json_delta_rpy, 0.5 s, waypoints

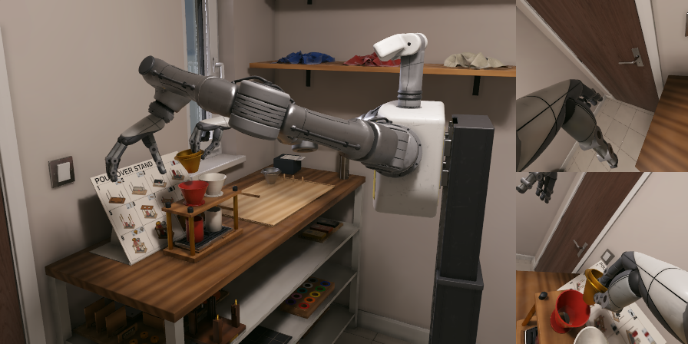R 689 33 1184, 32 20 -93, 78 49 38, 0, tips 17 41 133, 25 57 135, 6 58 135, -11 46 60. L 676 411 1228, 0 0 -100, -71 -71 1, 104, tips 9 10 133, 25 -112 135, 7 -113 135, -11 -113 131. Base. Camera -7 1432 1564, 32 -91 -27, -94 -33 -1

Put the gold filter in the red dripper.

{"right": {"position": {"x": -0.8, "y": 15.6, "z": -17.4}, "rotation": {"roll": 0.3, "pitch": 0.3, "yaw": 0.6}, "thumb": {"thumb_x": -5.0, "thumb_y": 15.1, "thumb_z": -6.0}, "index": {"index_x": -2.4, "index_y": -9.8, "index_z": -3.6}, "middle": {"middle_x": 0.0, "middle_y": -6.3, "middle_z": -3.3}, "ring": {"ring_x": 0.0, "ring_y": -0.8, "ring_z": 0.5}}, "left": {"position": {"x": 0.0, "y": -0.8, "z": 0.4}, "rotation": {"roll": 0.1, "pitch": 0.0, "yaw": 0.0}}, "base": {"forward": 0.0, "left": -0.1, "turn_left": 0.0}}
